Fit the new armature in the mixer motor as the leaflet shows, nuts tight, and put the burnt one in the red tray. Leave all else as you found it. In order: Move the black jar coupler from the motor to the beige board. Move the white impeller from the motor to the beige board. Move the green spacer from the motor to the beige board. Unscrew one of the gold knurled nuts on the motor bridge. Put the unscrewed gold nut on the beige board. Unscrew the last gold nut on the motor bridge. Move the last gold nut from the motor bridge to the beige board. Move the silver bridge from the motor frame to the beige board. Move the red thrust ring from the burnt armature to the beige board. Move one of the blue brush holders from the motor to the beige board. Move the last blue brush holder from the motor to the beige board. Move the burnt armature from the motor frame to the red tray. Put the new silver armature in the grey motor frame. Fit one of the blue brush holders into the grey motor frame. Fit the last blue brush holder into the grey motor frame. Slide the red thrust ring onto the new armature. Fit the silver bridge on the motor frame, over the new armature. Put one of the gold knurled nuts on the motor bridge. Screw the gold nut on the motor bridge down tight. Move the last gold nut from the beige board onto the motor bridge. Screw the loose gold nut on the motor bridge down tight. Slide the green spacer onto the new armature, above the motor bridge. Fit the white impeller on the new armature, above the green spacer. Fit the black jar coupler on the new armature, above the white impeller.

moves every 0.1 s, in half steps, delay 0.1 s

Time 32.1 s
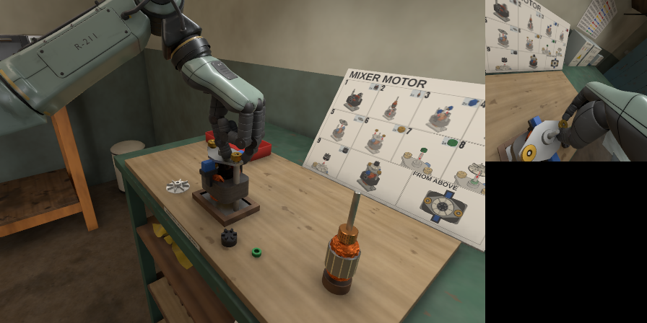C526 R499548361500600500592500460007t520538649i521575651m508552590r487549580e404524325

R500502500500470500500t502518494i503483494m500500496r500500496
R501500498500440500500t503524491i504477491
R501500498501430498500t502523492m500500496r500500496
R502500501503430499500i503477491m500500496r500500497
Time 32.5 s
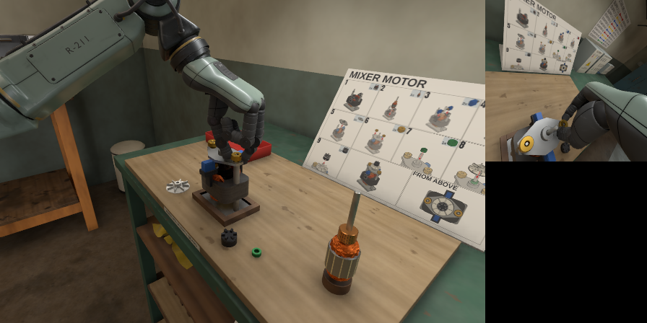C526 R499548361500600499599500490003t521540648i522573650m508552586r487549576e401527319

R502498501502428501500r500500497
R502498501500428500500m500500496r500501497
R502498501502430501500m500500496r500501497
R502498501502430501500
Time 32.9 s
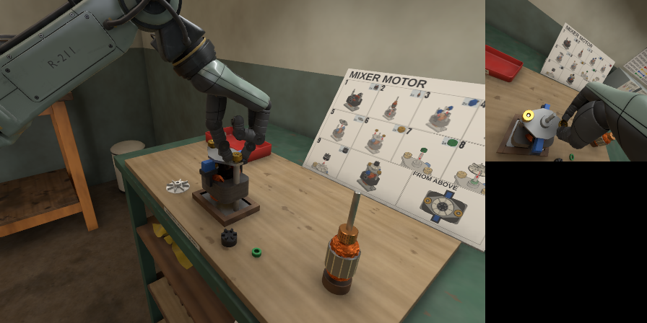C526 R499548361500600499590500544004t521540648i521572650m508553581r487549572e403527314

R502498501502428501500m500500497r500501497
R502498501502426501500m500501497r500501497
R502498501502424501500
R502498501500422500500m500501498r500501498
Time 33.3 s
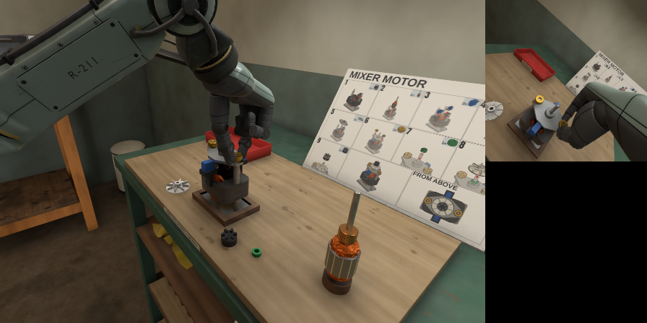C526 R499548361500600500552500585004t521540648i521572650m508553577r487551569e412523312

R501498503499420502500
R501498503501422503500
R501498503501428503500
R501496503499456502500
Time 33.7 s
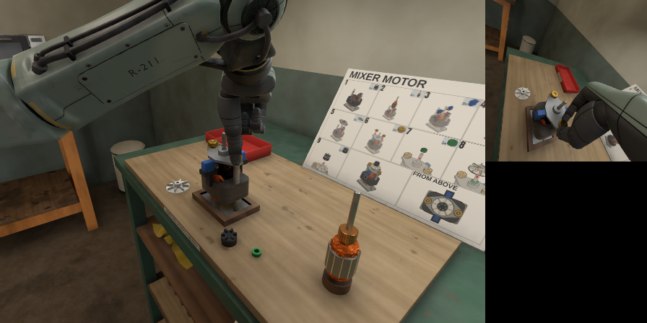C526 R499548362501600501495500600004t521540648i521572650m508554576r487551567e427514314

R501496503499484502500
hold
hold
R500498500498498499500t500513496i502488496
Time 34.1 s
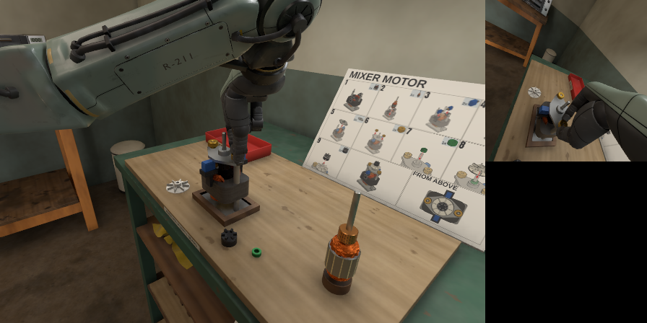C526 R499548362500600501481499598004t521540648i521572650m508554576r487551567e429513314

R500498500498494499500t500501500i500499500
Rt500499500i500501500
R500496500500504500500
R500498500500530500500t500500499
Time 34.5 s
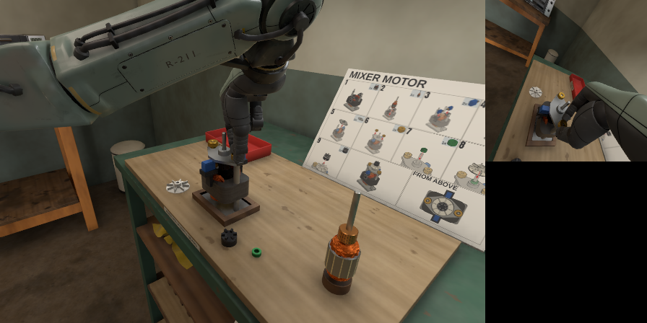C526 R499547362500600500479500598007t522538649i521574650m508554576r487551567e429512315

R500500500500560500500t500499500i500501500
R498500499500574500500t500496500i499504500
R496500499500580500500
R498500499500580500500
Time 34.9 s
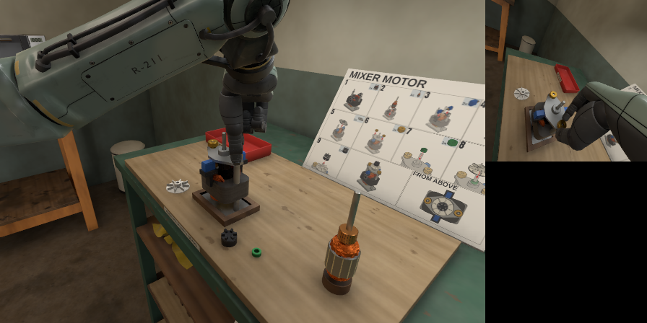C526 R499547362500600500525500597011t521535649i521577650m508554576r487551567e417521312

R498500499501578498500t499499500m500499506r500498505
R498502499501576498500m500499505r500498506
R498502499500574500500m500499509r500500508
R498500499498572499500t499500500m500500505r500499507
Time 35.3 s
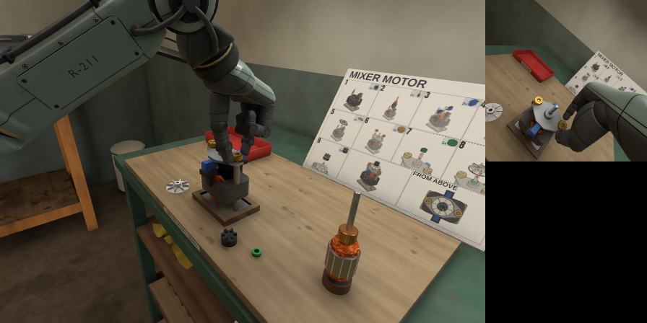C526 R499547361500600501575500566013t521533649i520579650m508553581r487549572e405526313

R500500500498572499500i500501500m500501505r500499506
R498502499498574499500m500500503
R498500499498572499500m500500503
R498500499498572499500m500500503r500500501
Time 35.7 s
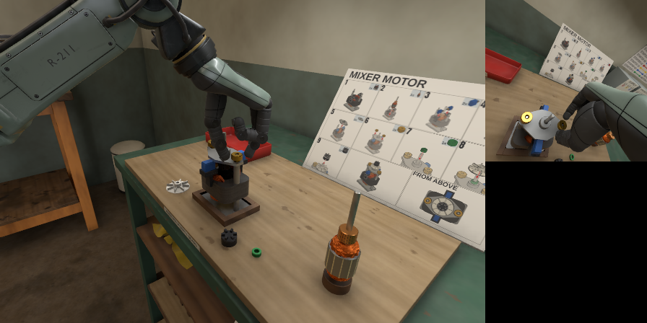C526 R499547361500600501599500516014t520533649i520580650m508552587r487549579e401527317

R499500502498574499500i500499500
R499500502498572499500
R500502500497548501500
R500500500497518501500
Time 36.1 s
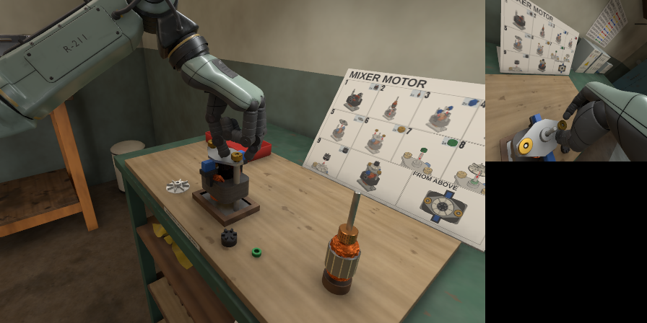C526 R499547361501600501593500464014t520533649i521579650m508553589r487549580e404524324

hold
R498500499
hold
hold
